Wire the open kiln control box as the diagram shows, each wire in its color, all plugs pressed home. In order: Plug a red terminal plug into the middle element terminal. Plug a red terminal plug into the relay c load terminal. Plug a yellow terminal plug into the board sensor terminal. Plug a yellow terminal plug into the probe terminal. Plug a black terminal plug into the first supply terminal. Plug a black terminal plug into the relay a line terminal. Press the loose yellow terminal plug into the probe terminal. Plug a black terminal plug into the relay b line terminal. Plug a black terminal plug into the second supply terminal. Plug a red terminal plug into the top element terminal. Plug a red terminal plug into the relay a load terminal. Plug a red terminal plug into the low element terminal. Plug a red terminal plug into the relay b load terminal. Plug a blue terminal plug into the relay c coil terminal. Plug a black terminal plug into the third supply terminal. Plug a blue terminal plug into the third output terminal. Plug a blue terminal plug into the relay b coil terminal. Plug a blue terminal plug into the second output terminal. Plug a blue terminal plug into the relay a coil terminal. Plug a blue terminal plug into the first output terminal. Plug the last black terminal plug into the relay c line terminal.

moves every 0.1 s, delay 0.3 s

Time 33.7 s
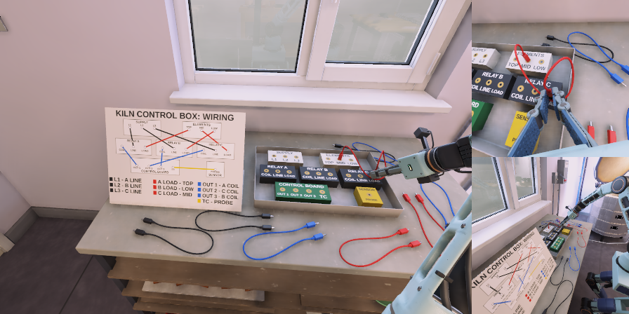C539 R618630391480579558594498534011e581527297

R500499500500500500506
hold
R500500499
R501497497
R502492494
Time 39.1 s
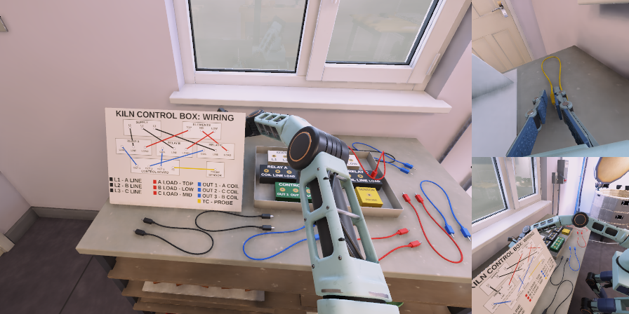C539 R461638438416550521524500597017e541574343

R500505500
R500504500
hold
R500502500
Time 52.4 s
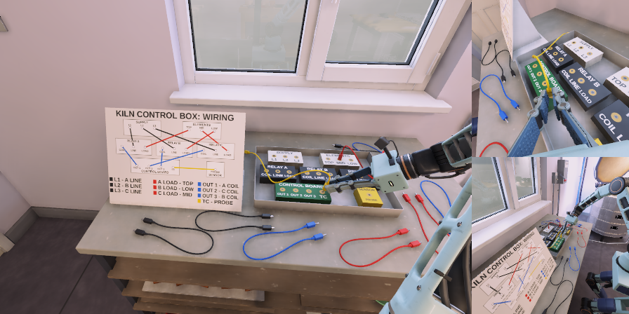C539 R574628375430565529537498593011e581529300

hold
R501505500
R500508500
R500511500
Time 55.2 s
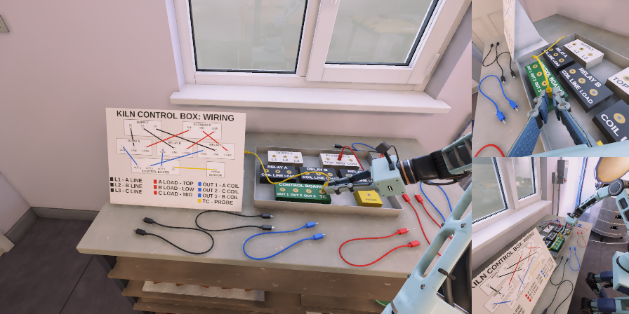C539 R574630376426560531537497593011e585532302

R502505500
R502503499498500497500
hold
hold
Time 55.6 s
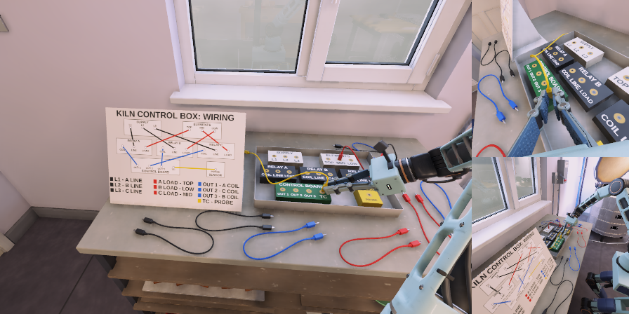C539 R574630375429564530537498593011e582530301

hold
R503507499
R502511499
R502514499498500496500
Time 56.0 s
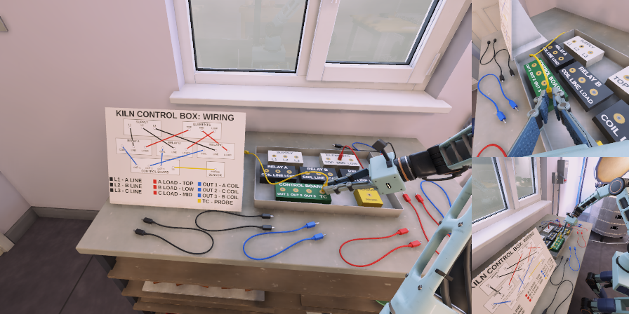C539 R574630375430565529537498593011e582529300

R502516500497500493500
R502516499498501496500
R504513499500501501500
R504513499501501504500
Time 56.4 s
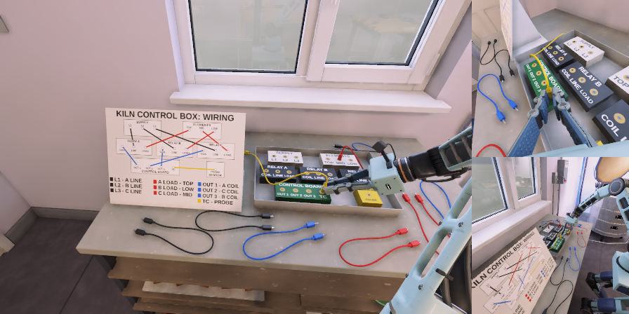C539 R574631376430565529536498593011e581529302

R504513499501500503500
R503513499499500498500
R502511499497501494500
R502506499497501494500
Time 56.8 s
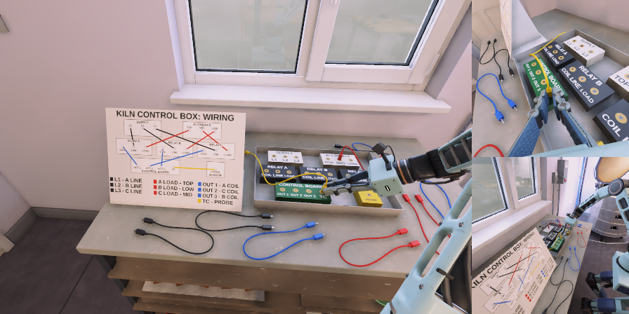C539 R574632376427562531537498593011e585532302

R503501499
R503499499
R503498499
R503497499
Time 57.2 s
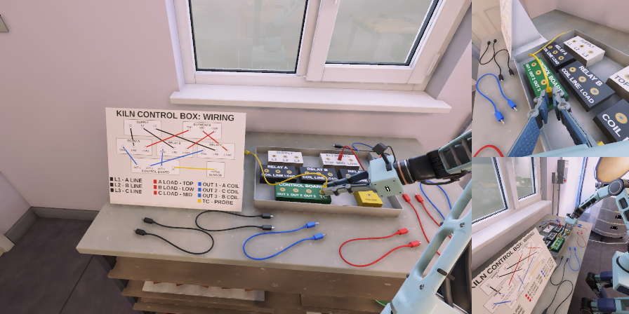C539 R574631375429564530537498593011e583530301

hold
hold
R502499499500500500510
R501500500500500500506
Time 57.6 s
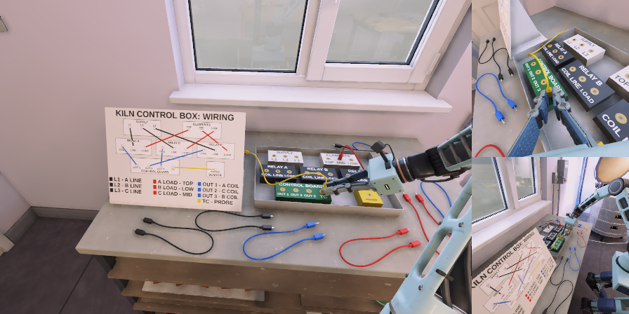C539 R573631375430565529537498593011e582529300

hold
hold
R502498499
R507494497
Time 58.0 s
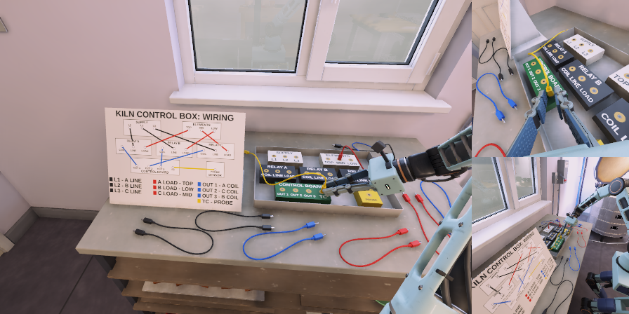C539 R574631375430565529537498593017e582530301

R513488494
R518483492
R522479491
R523475490
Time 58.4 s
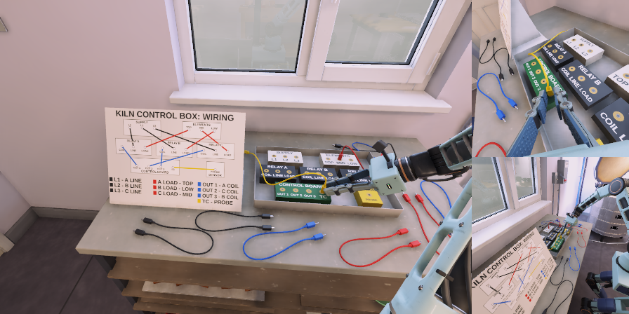C539 R576629374430566529537498593017e582529299

R516465494
R506457499498502501500
R497451505492509506500
R491450510486517511500
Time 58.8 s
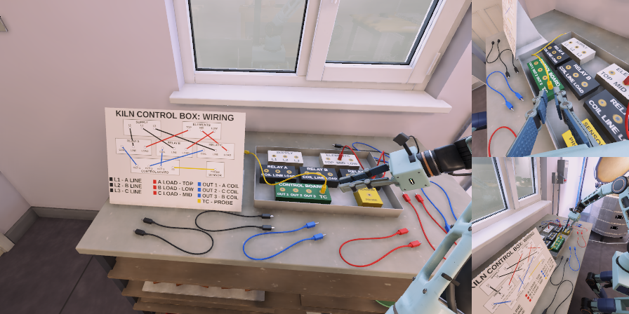C539 R585619370430566529537498593017e582526295

R487456513482521513500
R484465515482521513500
R482472517481521514500
R481477517480520514500
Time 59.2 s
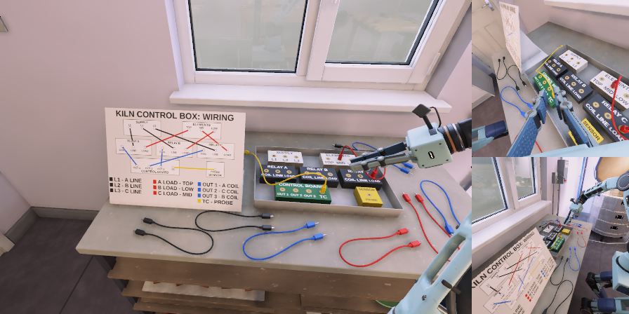C539 R583598373429563532552515584017e576520291

R480483517480520513500
R480486518480520512500
R479487518480520512500
R478490519479520512500
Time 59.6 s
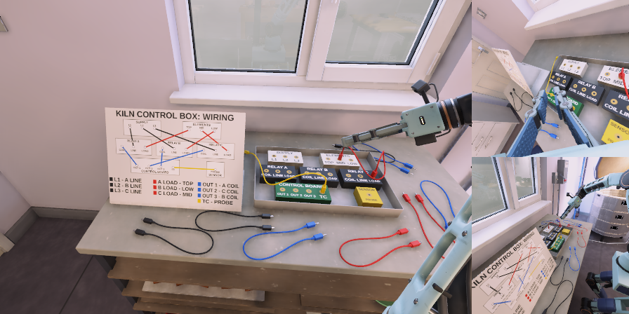C539 R576587379428559536567545560017e571518291

R477492519479520511500
R478494519478520511500
R478496519478520510500
R477498519479521510500
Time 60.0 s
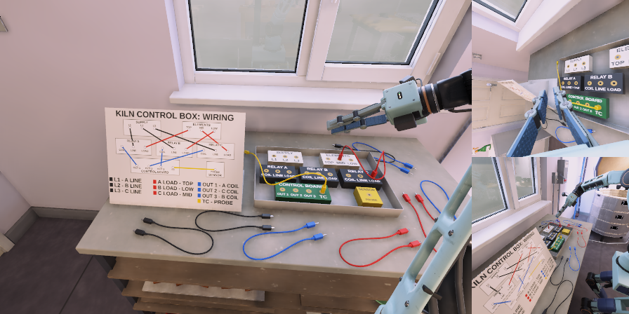C539 R567582387429558539569569521017e566516292

R476499519479521509500
R477500519478521508500
R477502519478521508500
R476504519479522508500
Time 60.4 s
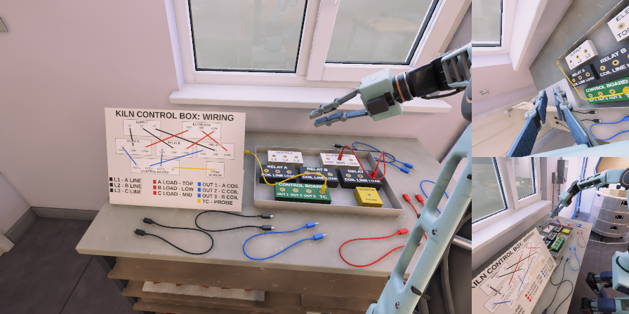C539 R557580395432561541557579477017e560515294

R477505519479523506500
R477507519479523505500
R477509519480523505500e481503512
R477510519480524505500
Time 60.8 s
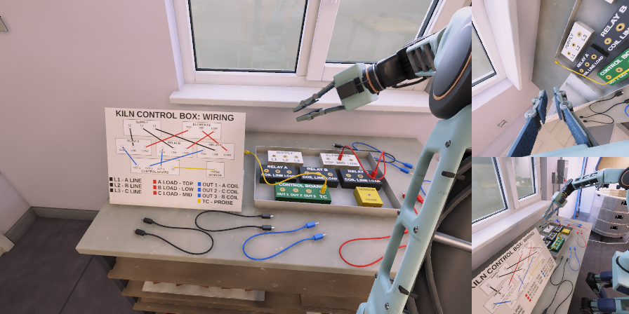C539 R546581405438567541530568434017e553515298

R477511519481525504500
R478513519481525503500
R478515518482525502500
R477518518483526501500
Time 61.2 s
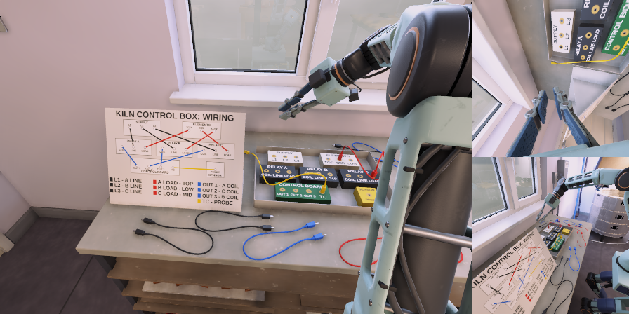C539 R536585413447575539499545411017e545517304

R478520517483527500500
R479522517484527499500
R480526517485527498500
R480530516486528497500
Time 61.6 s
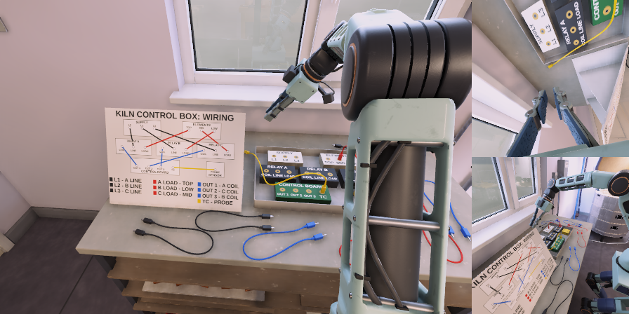C539 R526592421459584535463520409017e536523312

R481536515488528496500
R483539513489527495500
R487541510491523496500
R491540507495516497500
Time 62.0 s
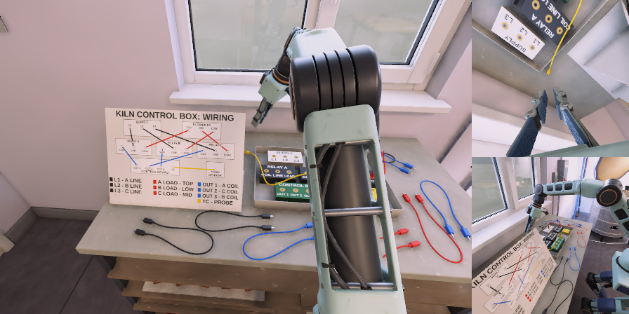C539 R517604428475593528430502429017e524534322

R496531503498508498500
R498521501
R501510500
R500503500
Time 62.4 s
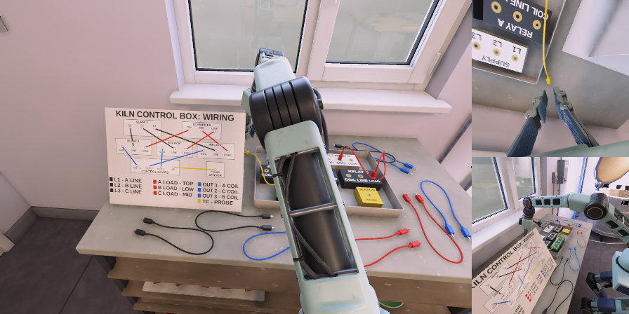C539 R512621431488597522412500453017e517545329

R500500500
hold
R500501500500500500509
R500505502500501500500
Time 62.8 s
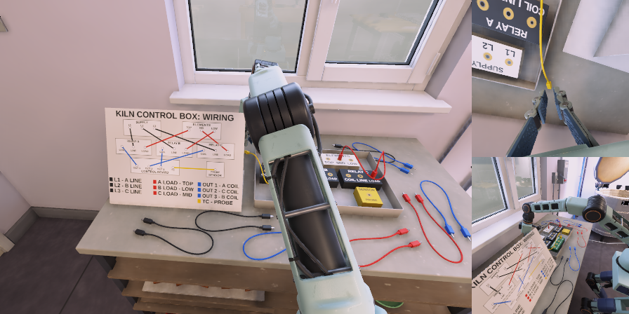C539 R512625432488597523412500453017e516545329

R500510503499502500500
R500514505498503499500
R499515505498504499500
R499516504499504499500
R499515504499503500500
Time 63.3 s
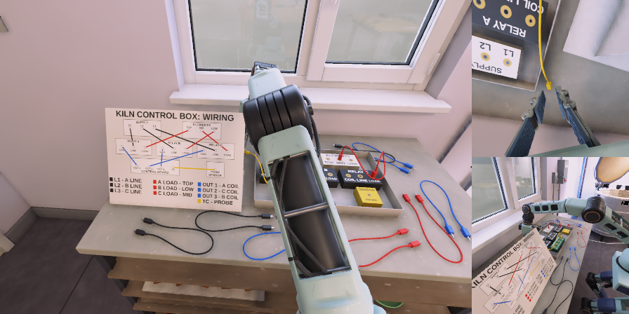C539 R512627432489597522411500454026e516547330

R499512503
R499510503
R499506502
R500505501
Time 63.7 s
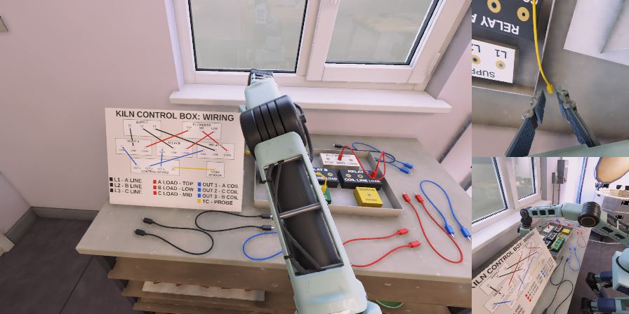C539 R512635434491598520409500459026e516554334

hold
hold
hold
R500500500500500500474
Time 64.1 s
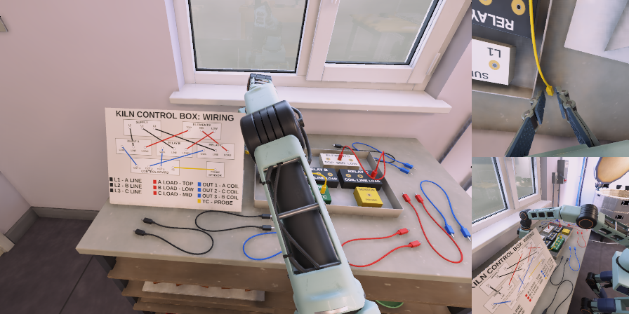C539 R511637435491598520409500459026e516555334

hold
hold
hold
hold
hold
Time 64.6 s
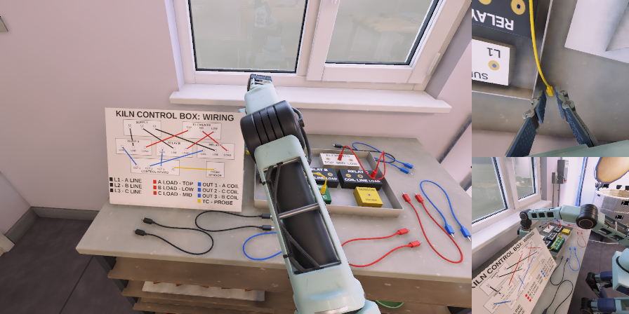C539 R511637435491598520409500459018e516555334

hold
hold
R500492500
R501482499
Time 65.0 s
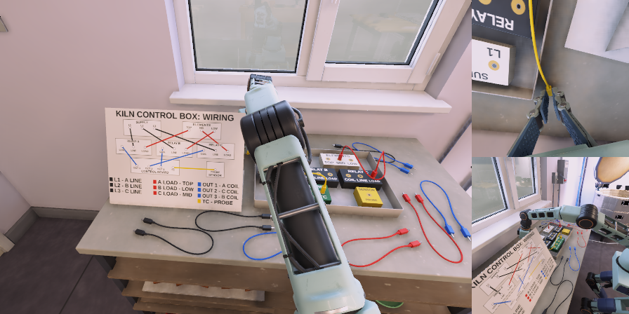C539 R511637435491598520409500459011e516555334

R504470497
R507461495501499500500
R514452490503495500500
R523446485506490501500
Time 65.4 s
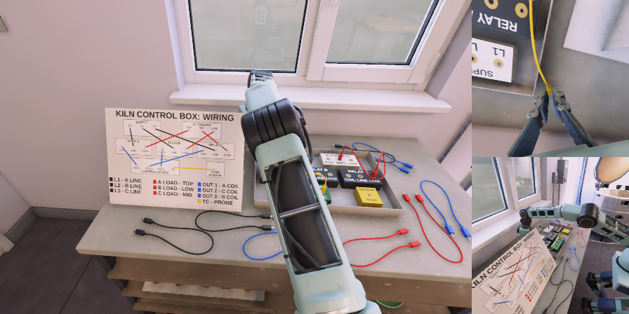C539 R512630434491597520409500459011e516552333

R531447479511483502500
R534455476515478501500
R535464474516476499500
R534472475516476497500
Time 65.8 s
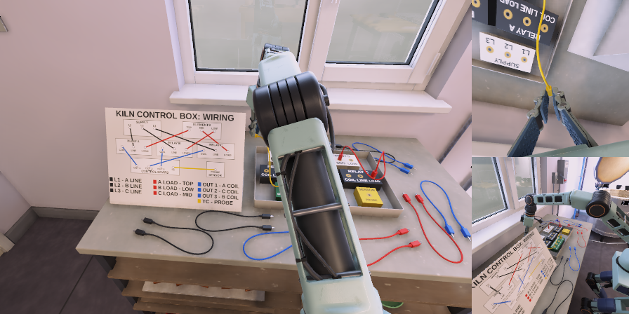C539 R521609429486595528416503446011e522534322

R534478476516477495500
R533480476516478494500
R532484477515479492500
R532487478514481491500
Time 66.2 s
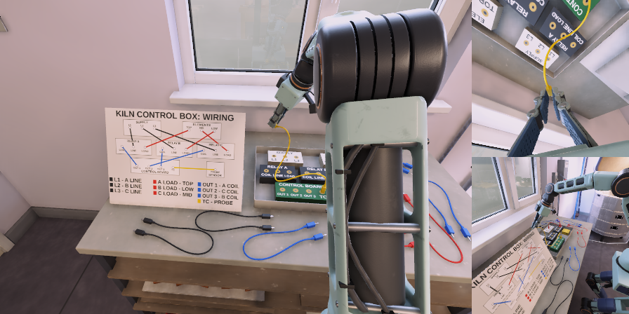C539 R536595418476586545439523424011e534516302

R531489478514481489500
R530491479514481488500
R530494479514482487500
R530495479513483486500
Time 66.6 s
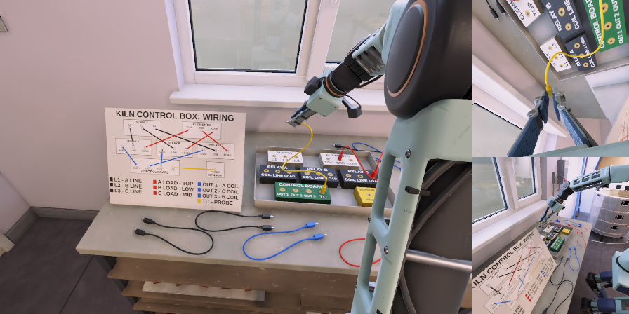C539 R550589408473578556468548418011e541509289

R530496479513483484500
R530499479513483483500
R531501479512484482500
R531502479511484480500
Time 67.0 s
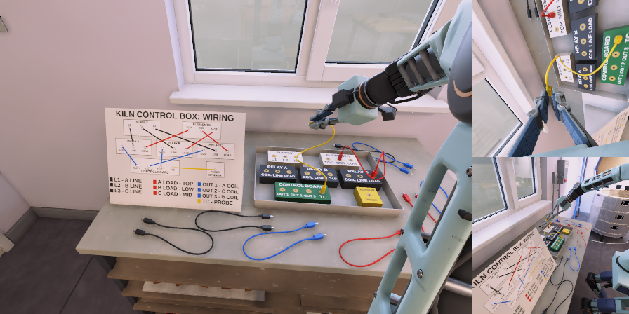C539 R562587400472572564496566425011e544507282

R530504478511484478500
R529507479510485478500
R530509479509485476500
R529512480508485475500
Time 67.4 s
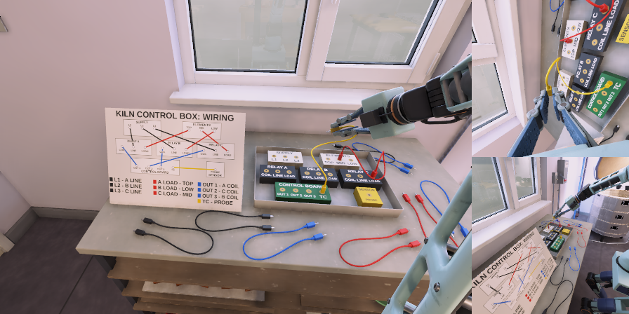C539 R577588389477566571538574444011e547505274

R528515480507486475500
R527518481505487474500
R525521482504488474500
R522523484503489475500
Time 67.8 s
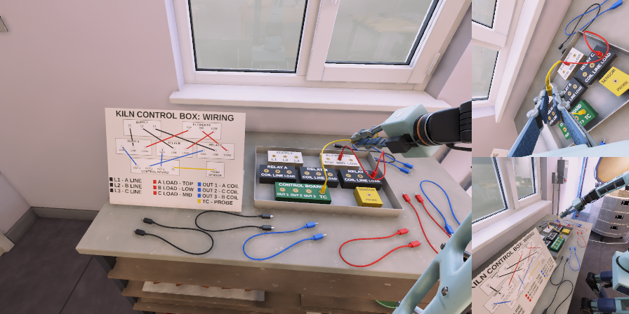C539 R589593380484564575572560464011e548505272

R520526486502490476500
R518529487500490477500
R515532489500491479500
R511532492500493482500
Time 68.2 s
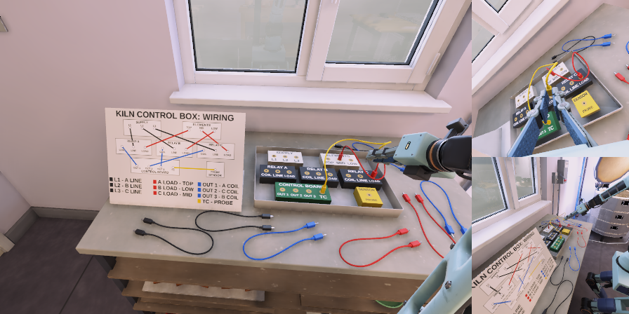C539 R599602373495564577593530481011e550505272

R508532494499495486500e509507518
R504529496499497491500
R502526499
R501521499
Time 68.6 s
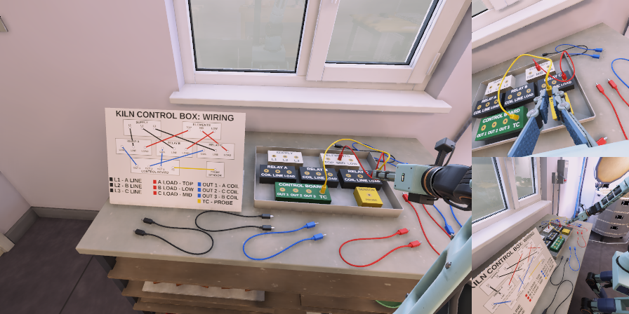C539 R605616369504564576600504491011e554508278

R501511499
R500503499500500499500
hold
hold
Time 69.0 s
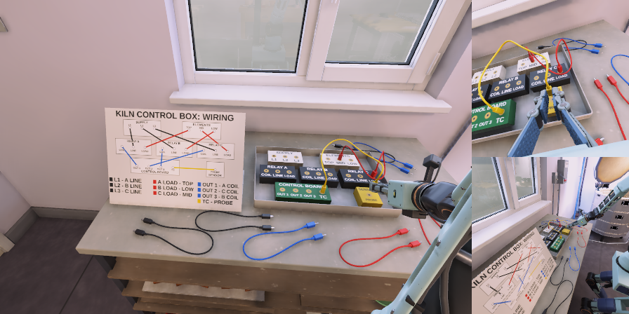C539 R605625369505565576600501492011e558510284

R500500501
R500501501
R499503500
R498504499
